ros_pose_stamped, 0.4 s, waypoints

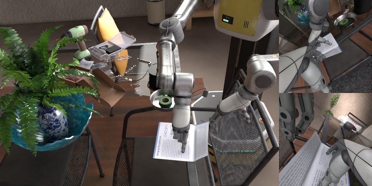R 733 193 736, -5 3 -100, 86 52 -3, 69, tips 9 -10 133, 16 105 136, 7 47 80, -11 43 71. L 615 315 824, -15 15 -98, -70 69 21, 104, tips 9 9 133, 25 -113 135, 7 -113 135, -11 -114 131. Camera 1313 649 1554, -50 -61 -61, -73 67 -8
right_pose: {position: {x: 0.7335, y: 0.1934, z: 0.7360}, orientation: {x: -0.491, y: -0.871, z: -0.001, w: 0.028}}
right_gripper: {position: 0.0694}
right_thumb: {thumb_x: 0.0088, thumb_y: -0.0098, thumb_z: 0.1331}
right_index: {index_x: 0.0164, index_y: 0.1048, index_z: 0.1360}
right_middle: {middle_x: 0.0067, middle_y: 0.0468, middle_z: 0.0804}
right_ring: {ring_x: -0.0106, ring_y: 0.0435, ring_z: 0.0711}
left_pose: {position: {x: 0.6151, y: 0.3152, z: 0.8240}, orientation: {x: 0.384, y: -0.917, z: -0.099, w: 0.041}}
left_gripper: {position: 0.1037}
left_thumb: {thumb_x: 0.0090, thumb_y: 0.0085, thumb_z: 0.1331}
left_index: {index_x: 0.0247, index_y: -0.1128, index_z: 0.1346}
left_middle: {middle_x: 0.0065, middle_y: -0.1130, middle_z: 0.1353}
left_ring: {ring_x: -0.0111, ring_y: -0.1137, ring_z: 0.1309}

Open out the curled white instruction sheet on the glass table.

right_pose: {position: {x: 0.7342, y: 0.1913, z: 0.7428}, orientation: {x: -0.492, y: -0.870, z: 0.000, w: 0.028}}
right_gripper: {position: 0.0607}
right_thumb: {thumb_x: 0.0098, thumb_y: -0.0028, thumb_z: 0.1341}
right_index: {index_x: 0.0164, index_y: 0.1011, index_z: 0.1356}
right_middle: {middle_x: 0.0067, middle_y: 0.0468, middle_z: 0.0803}
right_ring: {ring_x: -0.0106, ring_y: 0.0435, ring_z: 0.0710}
left_pose: {position: {x: 0.6192, y: 0.3122, z: 0.8214}, orientation: {x: 0.381, y: -0.920, z: -0.088, w: 0.037}}
left_gripper: {position: 0.0874}
left_thumb: {thumb_x: 0.0109, thumb_y: -0.0019, thumb_z: 0.1339}
left_index: {index_x: 0.0247, index_y: -0.1018, index_z: 0.1353}
left_middle: {middle_x: 0.0065, middle_y: -0.1041, middle_z: 0.1353}
left_ring: {ring_x: -0.0110, ring_y: -0.1041, ring_z: 0.1310}
